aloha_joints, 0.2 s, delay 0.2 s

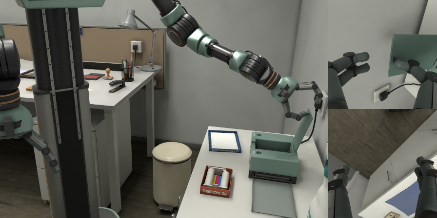R joints 24 0 81 0 -105 -90, 544 -237 254, 0 0 -100, 0 100 0, 126, tips 0 -75 146, 12 74 147, -12 74 147. L joints 7 34 65 -17 -34 64, 563 652 234, 59 61 -53, -37 -37 -85, 43, tips 0 30 129, 12 -30 130, -12 -30 130. Torso joints 894. Camera 1180 -258 607, -81 46 -35, 50 87 0
[0.128, 0.599, 1.136, -0.297, -0.597, 1.122, 0.34, 0.000, 0.030, 0.129, 0.012, -0.030, 0.130, -0.012, -0.030, 0.130, 0.426, -0.001, 1.413, -0.002, -1.838, -1.572, 1.00, 0.000, -0.075, 0.146, 0.012, 0.074, 0.147, -0.012, 0.074, 0.147, 0.894]

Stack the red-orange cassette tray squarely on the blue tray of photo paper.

[0.080, 0.566, 1.284, -0.221, -0.762, 1.059, 0.62, 0.000, 0.056, 0.146, 0.012, -0.050, 0.146, -0.012, -0.050, 0.146, 0.425, 0.000, 1.414, -0.002, -1.839, -1.572, 1.00, 0.000, -0.075, 0.146, 0.012, 0.074, 0.147, -0.012, 0.074, 0.147, 0.894]
